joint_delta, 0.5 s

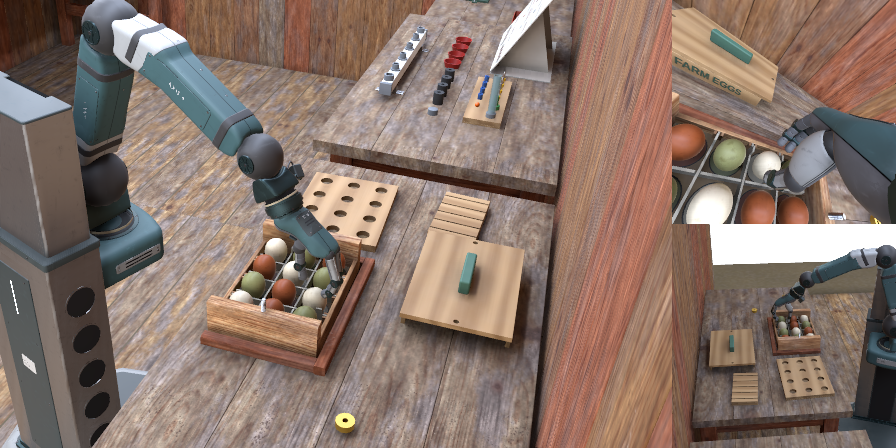R joints 86 9 110 25 4, 115 -524 82, 4 2 -100, 2 -100 -2, 41, tips 15 19 125, 21 75 125, 4 76 125. Torso joints 469. Base. Camera -700 -1158 858, 68 50 -54, 62 -78 6

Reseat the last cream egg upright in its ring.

R498518523459502500t500500500i500500500m500499499 B500500500
